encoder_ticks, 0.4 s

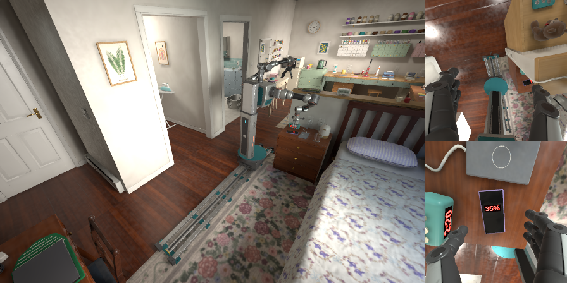R joints 83 68 -124 110 -109 55 20, 366 -381 113, -2 -1 -100, -88 -48 2, 103, tips 0 -61 145, 23 59 147, 0 59 147, -23 59 147. L joints 126 -8 -122 38 139 -99 129, 678 48 631, 0 0 -100, 0 -100 0, 126, tips 0 76 145, 23 -74 147, 0 -74 147, -23 -74 147. Torso joints 668. Base. Camera -1693 -1475 1195, 47 71 -52, 81 -58 -5
2998,2826,632,3305,811,2671,2279,103,0,-61,145,23,59,147,0,59,147,-23,59,147,3485,1962,662,2483,3632,921,3518,126,0,76,145,23,-74,147,0,-74,147,-23,-74,147,668,0,0,2048

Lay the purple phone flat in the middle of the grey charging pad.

2936,2796,658,3270,788,2647,2295,92,0,-56,145,23,54,147,0,54,147,-23,55,147,3484,1961,662,2480,3632,920,3518,126,0,76,145,23,-74,147,0,-74,147,-23,-74,147,668,0,0,2048
